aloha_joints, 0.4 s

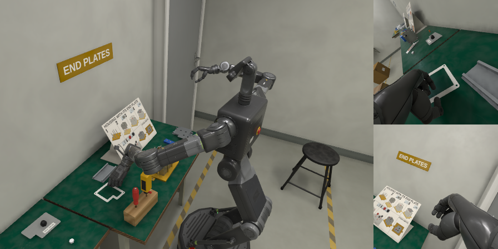R joints 49 91 -41 109 129 -29 -21, 468 -340 419, 40 49 -78, 77 28 57, 21, tips 15 29 125, 21 65 125, 4 65 125, -13 65 121, -28 67 109. L joints 64 49 -94 80 42 -82 137, 492 429 27, 14 0 -99, 0 -100 0, 10, tips 18 -29 106, 18 -65 108, 6 -44 74, -10 -40 66, -21 -39 60. Torso joints 377. Base. Camera -351 1163 1138, 42 -73 -54, -85 -53 7
[1.122, 0.863, -1.649, 1.388, 0.738, -1.435, 2.390, 0.10, 0.018, -0.029, 0.106, 0.018, -0.065, 0.108, 0.006, -0.044, 0.074, -0.010, -0.040, 0.066, -0.021, -0.039, 0.060, 0.863, 1.591, -0.713, 1.898, 2.257, -0.512, -0.363, 0.22, 0.015, 0.029, 0.125, 0.021, 0.065, 0.125, 0.004, 0.065, 0.125, -0.013, 0.065, 0.121, -0.028, 0.067, 0.109, 0.377, 0.000, 0.000, 0.000]

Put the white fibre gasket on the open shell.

[1.111, 0.853, -1.646, 1.347, 0.737, -1.415, 2.379, 0.11, 0.018, -0.030, 0.107, 0.017, -0.065, 0.108, 0.006, -0.044, 0.074, -0.010, -0.040, 0.066, -0.021, -0.039, 0.060, 0.863, 1.591, -0.713, 1.898, 2.257, -0.512, -0.363, 0.22, 0.015, 0.029, 0.124, 0.021, 0.065, 0.125, 0.004, 0.065, 0.125, -0.012, 0.064, 0.121, -0.028, 0.067, 0.109, 0.377, 0.000, 0.000, 0.000]
